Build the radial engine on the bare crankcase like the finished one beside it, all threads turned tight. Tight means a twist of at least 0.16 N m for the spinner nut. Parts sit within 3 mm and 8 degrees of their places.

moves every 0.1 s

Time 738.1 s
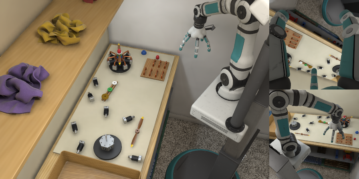C548 R597770588500600500436500423158t500410647i585472647m553573647r447573647l415472647e626656505

R501499500
Ri502499499l498499499
Ri510497495l490497495
Ri519494489l481494489
Ri518494489l482494489
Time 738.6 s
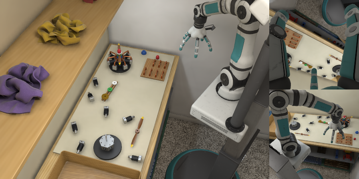C548 R597770588500600500436500423158t500410647i598468640m553573647r447573647l402468640e626656505

Ri516495489l484495489
Ri512496491l488496491
hold
hold
hold
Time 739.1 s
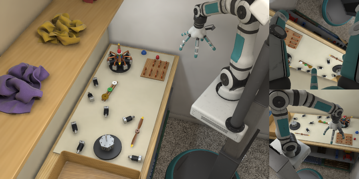C548 R597770588500600500436500423158t500410647i612463629m553573647r447573647l388463629e626656505

R501502500
R501506500e500507500
R501513499e500514499
R500518499e500519499
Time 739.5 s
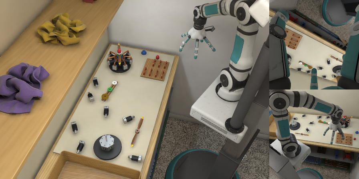C548 R597772588500600500436500423158t500410647i613463629m553573647r447573647l387463629e626659505

R500523500e499521502
R501526500e499522503
R501523500e500521501
R501520500e500520500
